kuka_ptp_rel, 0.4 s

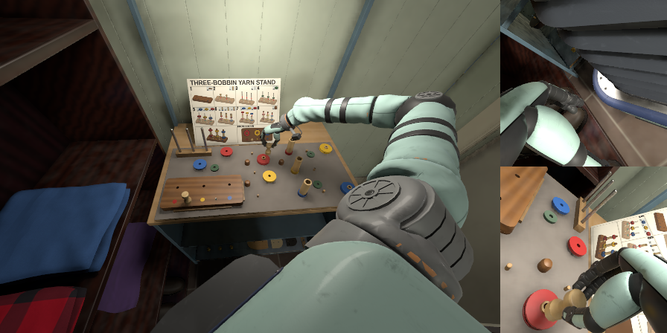R joints 39 90 -57 94 124 -38 -27, 456 -429 941, 0 0 -100, 82 57 0, 18, tips 13 23 104, 18 54 105, 3 53 105. L joints -16 15 -32 43 -36 3 38, 39 246 467, -25 13 -96, -85 44 28, 81, tips 13 10 103, 18 -89 104, 3 -90 105. Torso joints 310. Base. Head -36 48. Camera 86 -48 1435, 50 -39 -77, -58 -81 3

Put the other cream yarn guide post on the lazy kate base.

R: PTP_REL {A1 3.08, A2 -6.99, A3 2.36, A4 -1.98, A5 3.77, A6 -11.56, A7 -9.12}
R: GRIP(3.6)
R: SET_thumb({thumb_x -2.2, thumb_y -3.5, thumb_z 1.5})
R: SET_index({index_x -0.4, index_y 2.9, index_z 0.2})
R: SET_middle({middle_x -0.4, middle_y 1.3, middle_z 0.9})
